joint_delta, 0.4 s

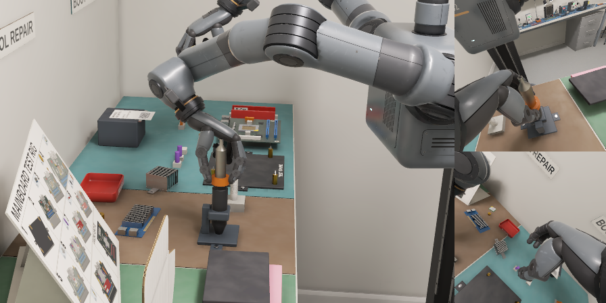R joints 47 104 -26 118 -87 69 -146, 487 -259 284, -1 0 -100, 100 4 -1, 57, tips 17 10 124, 27 83 125, 6 84 124, -13 40 67. L joints 108 29 -104 82 141 -101 -111, 471 65 133, 1 37 -93, 100 -1 1, 29, tips 17 -24 124, 26 -69 124, 6 -69 125, -13 -41 57. Torso joints 593. Base. Camera 601 1472 696, -10 -94 -34, -100 9 3

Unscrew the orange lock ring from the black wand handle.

R499501500499502499499499t500500500i500500500m500501500r500500500 L390649603513558636859485t502476493i499510497m500511496r500499499 B500500500
